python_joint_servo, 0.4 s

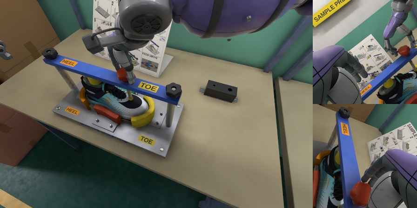R joints 130 20 -96 114 67 -67 67, 458 85 225, 0 -1 -100, 83 56 -1, 52, tips 15 13 125, 21 81 126, 4 80 126, -13 80 122. L joints 140 111 -88 132 112 -57 -13, 370 310 317, 28 -19 -94, -77 54 -34, 55, tips 15 -12 125, 21 -82 126, 4 -82 125, -13 -82 122. Torso joints 421. Base. Head 0 54. Camera 163 0 492, 58 0 -81, 0 -100 0
right.servo_j([2.263, 0.349, -1.678, 1.982, 1.161, -1.164, 1.172])
right.gripper.move(0.052)
right.move_thumb(0.015, 0.013, 0.125)
right.move_index(0.021, 0.081, 0.126)
right.move_middle(0.004, 0.080, 0.126)
right.move_ring(-0.013, 0.080, 0.122)
left.servo_j([2.435, 1.936, -1.541, 2.309, 1.949, -0.988, -0.229])
left.gripper.move(0.055)
left.move_thumb(0.015, -0.012, 0.125)
left.move_index(0.021, -0.082, 0.126)
left.move_middle(0.004, -0.082, 0.125)
left.move_ring(-0.013, -0.082, 0.122)
torso.move(0.421)
base.move(0.000, 0.000, 0.000)
head.move(0.000, 0.950)

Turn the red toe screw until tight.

right.servo_j([2.147, 0.423, -1.580, 1.775, 1.678, -0.943, -0.007])
left.servo_j([2.436, 1.934, -1.539, 2.308, 1.949, -0.990, -0.228])
left.move_index(0.020, -0.083, 0.126)
left.move_ring(-0.013, -0.083, 0.122)
